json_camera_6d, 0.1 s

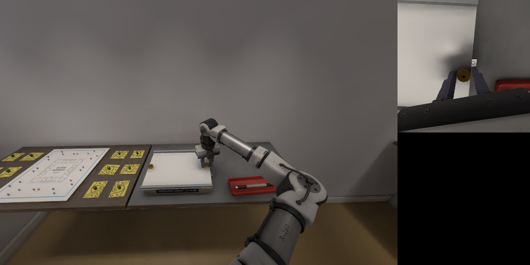R 42 166 691, 0 84 54, 95 -16 26, 35. Base. Camera 590, 0 -84 -54
{"arm": {"position": [0.042, 0.166, 0.691], "rotation": [-0.300, -0.515, 0.803, 0.954, -0.157, 0.255], "gripper": 0.035}, "base": [0.000, 0.000, 0.000]}

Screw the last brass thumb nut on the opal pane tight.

{"arm": {"position": [0.042, 0.166, 0.691], "rotation": [-0.318, -0.511, 0.798, 0.948, -0.168, 0.270], "gripper": 0.000}, "base": [0.000, 0.000, 0.000]}
